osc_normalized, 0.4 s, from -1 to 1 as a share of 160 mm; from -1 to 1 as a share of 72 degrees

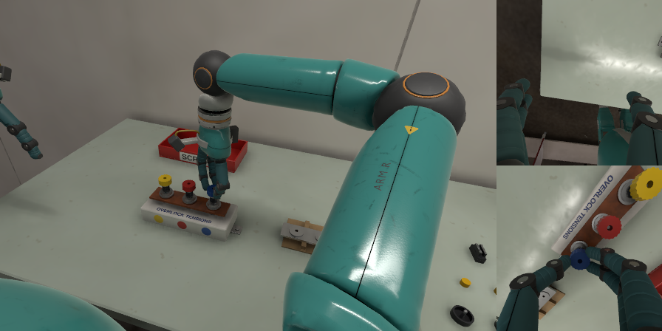R 495 -80 107, 0 1 -100, 82 57 1, 18, tips 0 -18 145, 12 16 146, -12 16 146. L 430 318 181, 0 0 -100, 0 -100 0, 126, tips 0 75 145, 12 -74 147, -12 -74 147. Base. Camera 23 -199 482, 83 9 -55, 15 -99 6

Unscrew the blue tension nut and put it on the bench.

[0.001, 0.003, 0.000, 0.003, -0.003, 0.711, 0.95, 0.000, 0.000, 0.000, 0.000, 0.000, 0.000, 0.000, 0.000, 0.000, 0.000, 0.000, 0.000, 0.000, 0.000, 0.000, -1.00, 0.000, 0.000, 0.000, 0.000, 0.000, 0.000, 0.000, 0.000, 0.000, 0.000, 0.000, 0.000]
